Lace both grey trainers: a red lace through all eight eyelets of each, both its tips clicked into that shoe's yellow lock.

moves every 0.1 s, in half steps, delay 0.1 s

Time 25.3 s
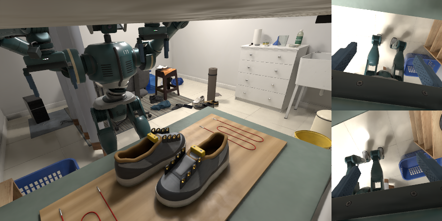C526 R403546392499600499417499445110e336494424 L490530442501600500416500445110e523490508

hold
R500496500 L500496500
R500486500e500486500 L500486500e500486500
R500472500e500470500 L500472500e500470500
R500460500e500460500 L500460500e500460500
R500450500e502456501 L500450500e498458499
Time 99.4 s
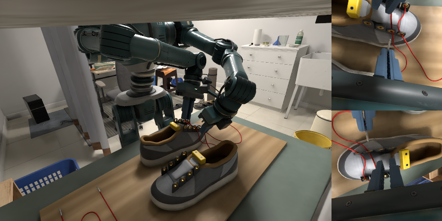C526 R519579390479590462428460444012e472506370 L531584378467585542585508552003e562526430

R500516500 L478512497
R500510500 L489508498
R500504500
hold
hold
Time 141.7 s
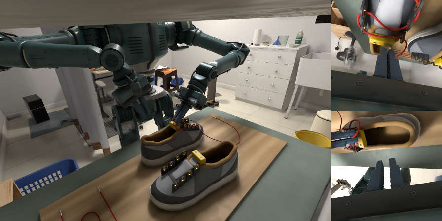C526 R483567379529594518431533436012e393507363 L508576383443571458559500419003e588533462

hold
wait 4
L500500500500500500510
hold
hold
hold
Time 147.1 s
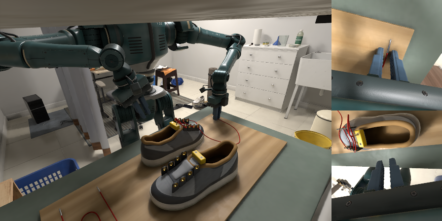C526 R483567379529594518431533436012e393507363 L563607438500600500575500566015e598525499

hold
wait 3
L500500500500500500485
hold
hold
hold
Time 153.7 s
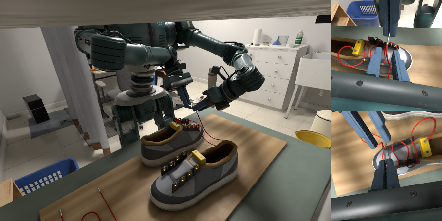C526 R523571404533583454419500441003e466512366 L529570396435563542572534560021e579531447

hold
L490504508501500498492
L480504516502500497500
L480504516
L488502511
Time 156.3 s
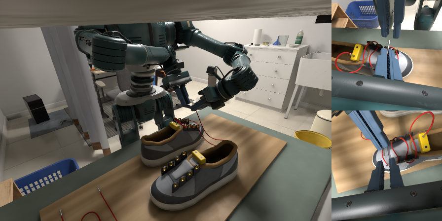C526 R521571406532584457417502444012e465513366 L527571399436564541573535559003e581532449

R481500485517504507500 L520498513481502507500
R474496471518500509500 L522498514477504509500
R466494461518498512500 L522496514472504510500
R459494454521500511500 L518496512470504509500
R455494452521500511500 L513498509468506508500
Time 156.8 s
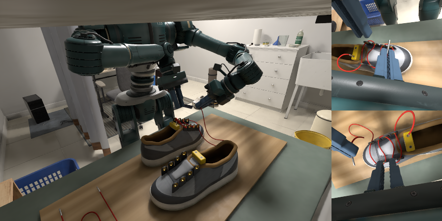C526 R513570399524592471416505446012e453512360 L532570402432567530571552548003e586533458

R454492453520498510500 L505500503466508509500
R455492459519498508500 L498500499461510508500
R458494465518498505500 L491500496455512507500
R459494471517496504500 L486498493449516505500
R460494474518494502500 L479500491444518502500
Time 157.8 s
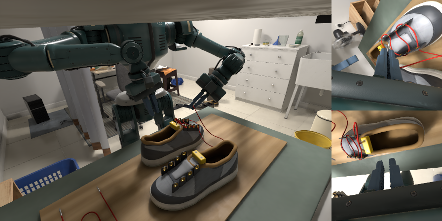C526 R489567382523597509424524439012e406511358 L523570399430569482569558456003e591540477

R474494485513488487500 L448500473415530476500
R489498495 L445500474413530472500
L462498482439522479500
L483498494475508491500
hold
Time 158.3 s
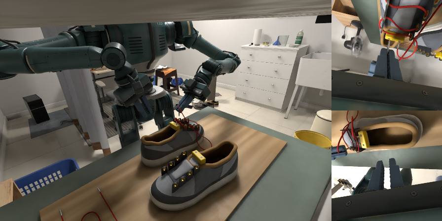C526 R484566379529594519431534436012e393512363 L511570393435560454558500419003e588547481

hold
hold
hold
L499500497
L487504487
L475506476500502500500
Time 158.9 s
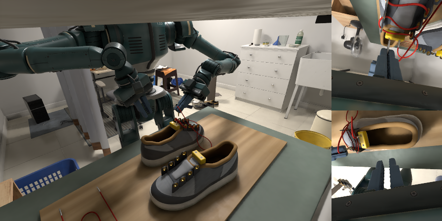C526 R485566379529594518431534436012e393512362 L510570392435560453559500419003e587548480

L475506476
L482506484
L488506492
L493508496
L497508498
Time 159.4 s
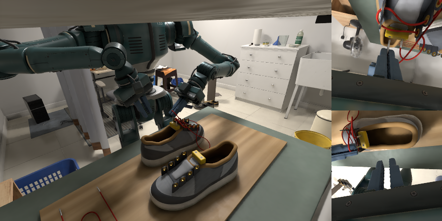C526 R484566379529594518431534436012e393512362 L505572388435560454558500418003e584550474

L498506499
L500508500
L500508500
L502508501
L502512501
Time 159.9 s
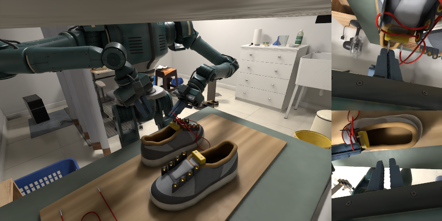C526 R484566379529594518431534436012e393512362 L505573388434560454558500418003e583551474

L502514501
L502514501
L502516501
L502518501
L502518501
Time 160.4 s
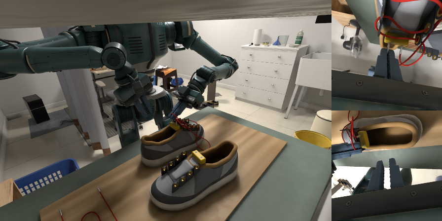C526 R484566379529594518431534436012e393512362 L505575388434559453558500418003e583551475

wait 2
L502506501
L503502499
L503500499
L503498499
hold
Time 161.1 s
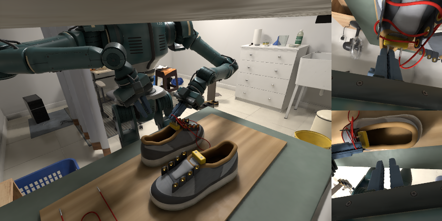C526 R484566379529594518431534436012e393512363 L505576388434560454558500418003e583552475

hold
L500498500
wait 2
R498498484496502502528 L500500500
R493494467491506506500 L500500500500500500510
R490492457487508508500
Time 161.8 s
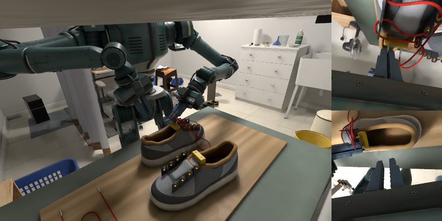C526 R484566378529594517430533436016e393512362 L505576388435560454558500418003e583552475

R487490451485508509500 L502498501
R487490444485510509500 L513492509
R487488439485510509500 L525482516
R487488439482510510500 L522480517
R486490441482510510500 L516482513499502497528
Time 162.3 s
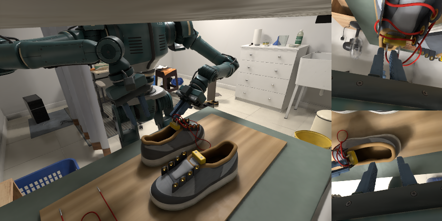C526 R481563363521598502423518439040e393509362 L508574389435560454558500419013e585550477

R485490442483512508500 L507486507493516474500
R488490449486510507500 L501488503487530451500
R491492463490506505500 L497492501488540442500
R494496477491504503500 L499496502491546441500
R496498481493504503500 L502496501492546442500
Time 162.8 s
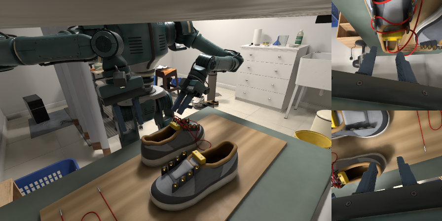C526 R477560349514598487417504445040e394507362 L510570391447575460537478410041e587543470

R497498483496502502500 L500496500492546442500
R497498491497502501500 L500496500496548447500
L500498500502548453500
L499498502502548456500
L500498500502548456500
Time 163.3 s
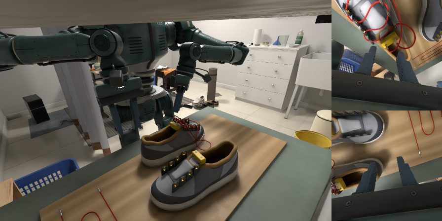C526 R476559346512598482415501447040e394507362 L510569391476593473479468408041e583530450

L498502496503552454500
L491508492505558453500
L485516486503556454500
L485518483502548461500
L490512489501528477500
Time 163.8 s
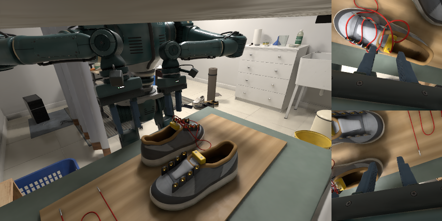C526 R476559346512598482415500447040e394507362 L508571390508598480427492432041e571519434

hold
L500500500500500500500
hold
L500502500500500500489
L501516498
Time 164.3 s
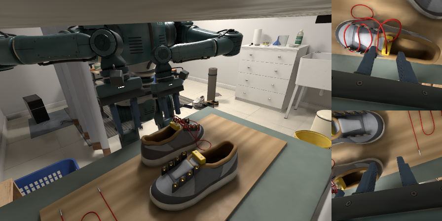C526 R476559346512598482415500447040e394507362 L507572388515597479419500442041e567517431

L503530495502500501500
L504534493
L503530495
L503524495
L503520495
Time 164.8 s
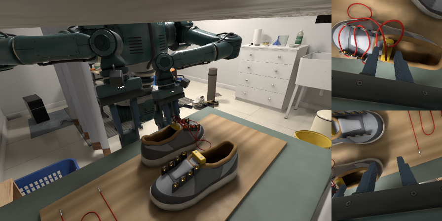C526 R476559346512598482415501447040e394507362 L507579387515597480419500442030e566520431

hold
hold
L500500500500500500471
hold
hold
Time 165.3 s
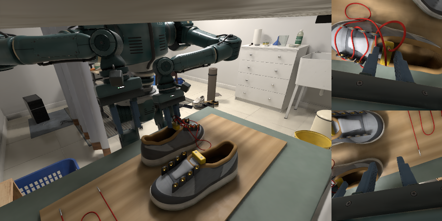C526 R476559346512598482415501447040e394507362 L508582386515597479419500442027e566522431

hold
hold
hold
L500488500
L500476500
L501474498
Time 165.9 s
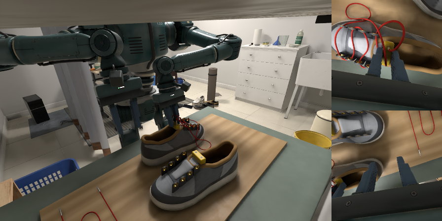C526 R476560346512598482415501447040e394507362 L508580386515597480419501442018e566521431

L502480501
L514488507
L530494512
L544498517
L552498522500498500500
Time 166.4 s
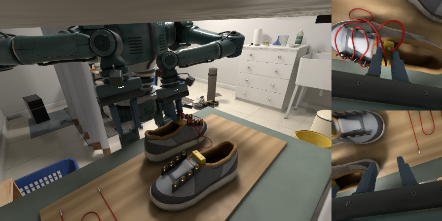C526 R476559346512598482415501447040e394507362 L512577388515597480418500442018e570519433

L560498525
L568498528500498500500
L576498530500496500500
L579498533
L582498532
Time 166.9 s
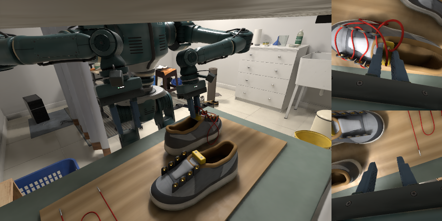C526 R476559346512598482415501447040e394507362 L531577395515597480420500440018e584517447

L586498530500496500500
L589496525
L589496520499496497500
R500500500 L588498515499496497500
L587498506500496500500
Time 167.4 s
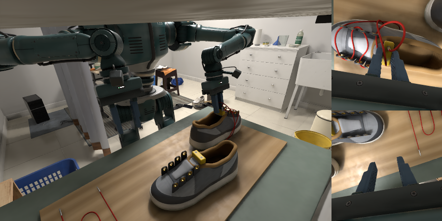C526 R476559346512598482415501447040e394507362 L556577402516597480421500438018e595515467

L583498497500496500500
L576498490
R500500500 L564498482499498497500
L557496478
L543502478500498500500
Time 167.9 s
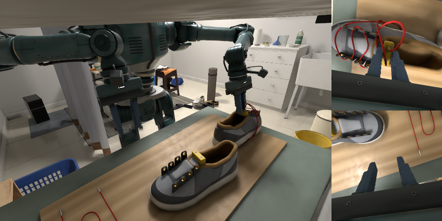C526 R476559346512598482415501447040e394507362 L577577399517597481423500436018e598513478

L532506480
L517510489
L504510498
L499512502
L500514500500500500512
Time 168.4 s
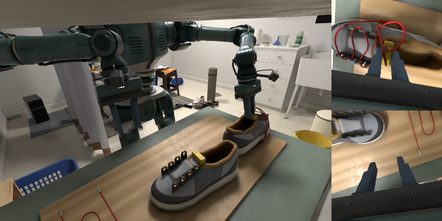C526 R476559346512598482415501447040e394507362 L582580396516597481423500436018e598514476

L500510500
hold
hold
hold
hold
R517504499e517494492 L498484503
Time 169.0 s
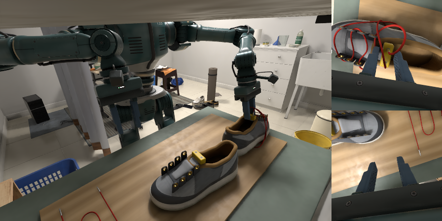C526 R476559346512598482415501447040e394507362 L582581396516597481423500436030e598515476

R536508500500502500500 L496468507
R548510500497504501500 L496462507
R554512502497504501500 L495464508500500500511
R559512501498504499500 L492466512
R565514499498504499500 L492468512500502500500
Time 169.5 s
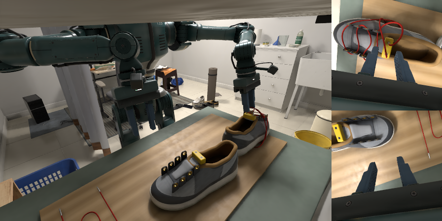C526 R488562346511598481414500449040e404507358 L581573398516597481423500436037e598512478

R569514500498504499500 L495470516502504501500
R569514500497504498500 L495472518502504501500
R567514501497506498500 L497472522502506501500
R567514501 L498474525502506504500
R562514500498504499500 L497476527502508504500
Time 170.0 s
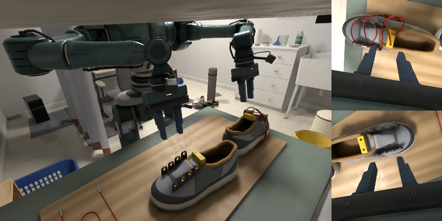C526 R506566346511597478412500453040e423509355 L580565403515597481420500439041e599509483

R557512501497504498500 L497478529503508502500
R549510501 L498480532503510502500
R539508499499502497500 L496482531503510502500e503488528
R522504500 L499490521502506501500e501490517
hold
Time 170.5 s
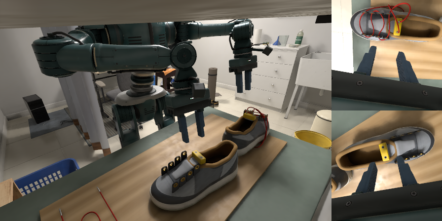C526 R520569345512597477410500456040e438511356 L579559411511598482416500446041e600506491

hold
hold
R504518493500498500489
R509534489
R508540491500498500500
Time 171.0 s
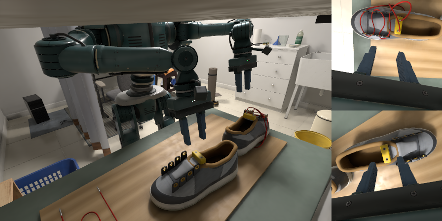C526 R521573344512597477411500455031e439513357 L579559412511598483416500446041e600505491

R505536492499498502500
R504530493
R504526493
R503524495
R503520495
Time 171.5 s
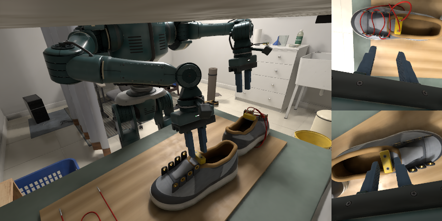C526 R522581342511597477411499454029e442517358 L579560412511598483416500446041e600505491

R502512497
hold
hold
R499500502500500500471
hold
R498500499
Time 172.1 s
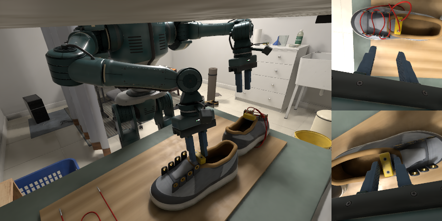C526 R523583342511597477411499454026e442518358 L579560412511598483416500446041e600505491

hold
hold
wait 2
R501486498
R501476498
R500474500
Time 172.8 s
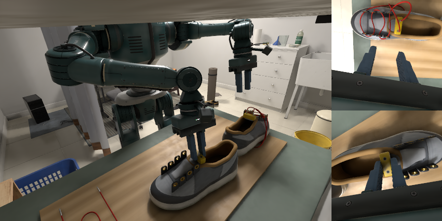C526 R522581342511597477411499454018e442517358 L579560411511598483416500446041e600506491

R498480503
R491486511
R478492519
R469496530
R463498538
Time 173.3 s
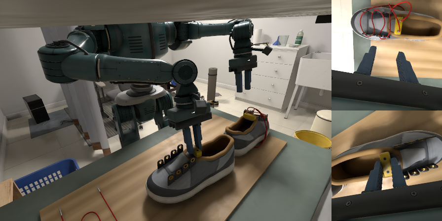C526 R519578345511597477411499454018e439515357 L579560411511598483416500446041e600505491

R463498550
R463498557
R469498566500498500500
R476498573500496500500
R485498581502496501500
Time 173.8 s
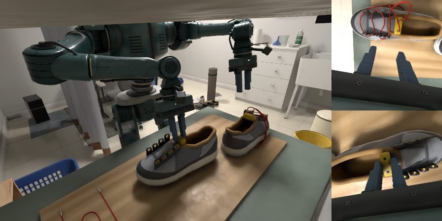C526 R510578360512596476412500453018e431515356 L579560411511598483416500446041e600505491

R496498583502496501500
R510498583500496500500
R520498580500496500500
R530498575500494500500
R539498568
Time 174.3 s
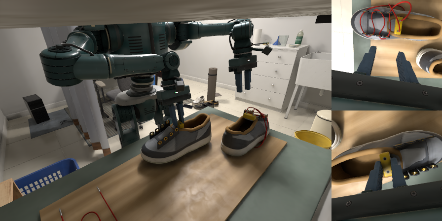C526 R513578385513596477414499449018e442518358 L579560412511598483416500446041e600505491

R544498560501496498500
R548498551501496498500
R548498541
R545498534500498500500
R539502525
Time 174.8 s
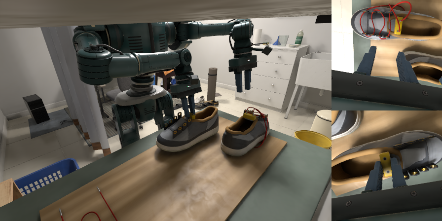C526 R525578397514596478415500447018e457519363 L579560412511598483416500446041e600505491

R530506517
R516510508
R505512503
R500512500
R500514500500500500511
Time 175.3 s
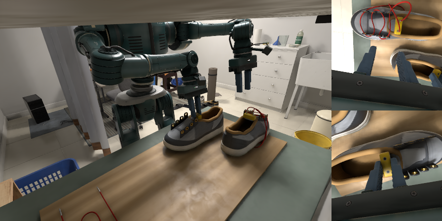C526 R531581400514596478415500447018e463521367 L579560412511598483416500446041e600505491

R500508500
hold
hold
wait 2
R497480505
R493460510
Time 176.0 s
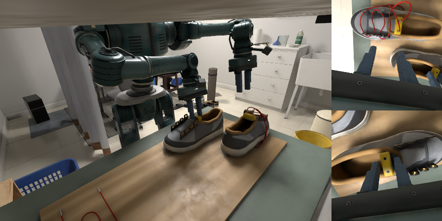C526 R531582400514596478415500447029e464521367 L579560412511598483416500446041e600505491

R493460510
R493472503502502501519
R482482488504514498500
R462492470506532494500 L498500499500500500471
R433496449513558492500 L490500501501502503500
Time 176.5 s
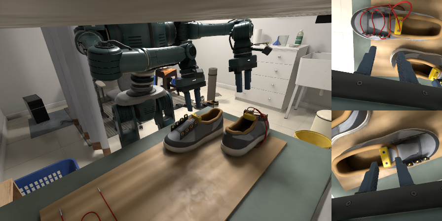C526 R528574400514597478413501451038e462518365 L579560412511598482416500446041e600505491

R413496431517578489500 L483502503501502506500
R417498434515576491500 L483504503501502506500
R429500444513566494500 L486502503499502504500
R437500450510562495500 L486502503499504504500
R437500450510560495500 L486504503499504504500
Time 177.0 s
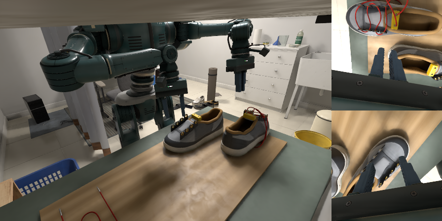C526 R507573385511598483402513513048e436521357 L576560412507598483415497448012e600506492

R436500448510560495500 L484504502499502504500
R436500448509560497500 L483502503499502504500
R437500450509562497500 L485502505501502506500
R436500448509566497500 L484504506501502506500
R423498438512578496500 L475506505499504509500
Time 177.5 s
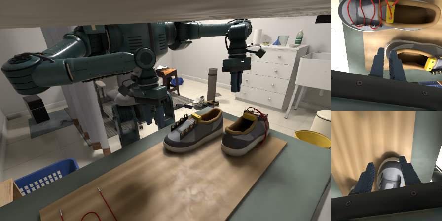C526 R487573370507599488431514571048e408521359 L571561413501598483414493450012e600507492

R411500428512592496500 L467508507500506512500
R416510431511592498500 L463508509500506512500
R427520440510584499500 L463506509500506512500
R435536446510578499500 L464508508500508512500
R439552451509576501500 L462508506500508512500
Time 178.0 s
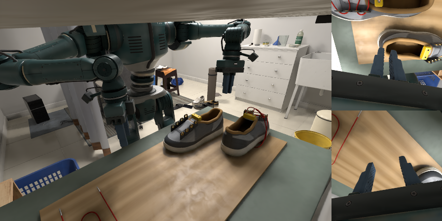C526 R467575354504600494499506600048e390519365 L563563416492598483412484455012e600508493

R441566452506574502500 L461506508497506512500
R444576454506570502500 L463506509497506512500
R450584460505568503500 L466508509500506512500
R458582465505562503500 L468508505500506512500
R475550479502536501500 L471506505499504509500
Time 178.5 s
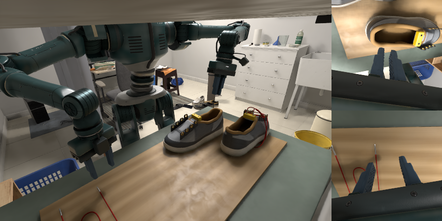C526 R451594341501600500564500576048e383523370 L553565418480596482412474461012e600510494

R492516495499512502500 L474504507497504508500
R500500500 L477504506497504508500
L481504504500504507500
L489504502
hold
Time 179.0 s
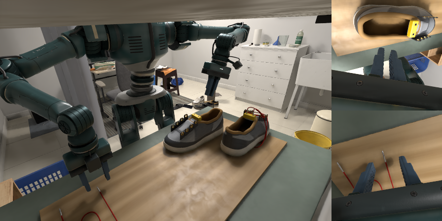C526 R447601339499600500576500564048e383524371 L546566420471594482412467465012e600512494

hold
hold
R501502498501500498467
R501506496
R502508494
